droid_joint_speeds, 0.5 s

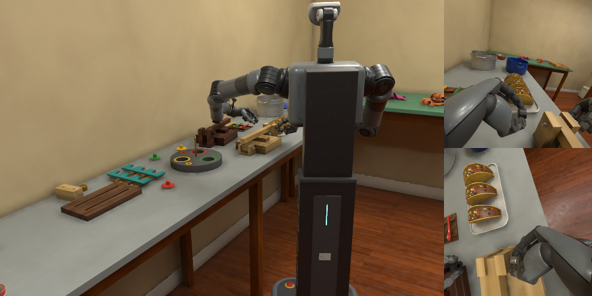R joints 32 10 -52 96 27 -71 143, 535 165 79, 9 90 -43, 40 -43 -81, 6, tips 17 30 123, 25 60 124, 6 45 64, -14 43 56. L joints 50 64 -82 53 -1 58 124, 625 298 103, -20 -75 -63, -94 33 -9, 6, tips 15 -30 123, 25 -60 124, 6 -45 67, -13 -41 59. Torso joints 748. Base. Camera -1693 233 712, 94 10 -31, 10 -99 -4

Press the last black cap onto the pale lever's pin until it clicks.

[0.00, 0.00, 0.00, 0.00, 0.00, 0.00, 0.00, 0.91, -0.005, -0.026, 0.006, 0.002, 0.028, 0.009, 0.000, 0.000, 0.000, 0.000, 0.000, 0.000, 0.00, 0.00, 0.00, 0.00, 0.00, 0.00, 0.00, 1.00, 0.000, 0.000, 0.000, 0.000, 0.000, 0.000, 0.000, 0.000, 0.000, 0.000, 0.000, 0.000, 0.000, 0.000, 0.000, 0.000]
